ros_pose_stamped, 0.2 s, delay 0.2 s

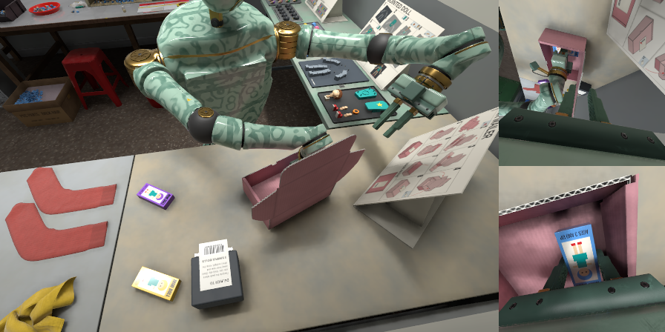R 506 136 26, -1 1 -100, -14 99 1, 51. L 569 287 271, 9 -64 -77, 99 13 1, 24. Base. Camera 848 -168 681, -58 19 -79, 36 93 -3
right_pose: {position: {x: 0.5062, y: 0.1358, z: 0.0258}, orientation: {x: 0.070, y: -0.998, z: -0.005, w: 0.004}}
right_gripper: {position: 0.0507}
left_pose: {position: {x: 0.5690, y: 0.2873, z: 0.2708}, orientation: {x: 0.621, y: 0.705, z: -0.224, w: 0.259}}
left_gripper: {position: 0.0239}
base: {forward: 0.0000, left: 0.0000, turn_left: 0.000}

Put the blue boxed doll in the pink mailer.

right_pose: {position: {x: 0.5067, y: 0.1357, z: 0.0173}, orientation: {x: 0.070, y: -0.997, z: -0.005, w: 0.003}}
right_gripper: {position: 0.0482}
left_pose: {position: {x: 0.5688, y: 0.2871, z: 0.2710}, orientation: {x: 0.621, y: 0.705, z: -0.224, w: 0.259}}
base: {forward: 0.0001, left: -0.0001, turn_left: 0.000}
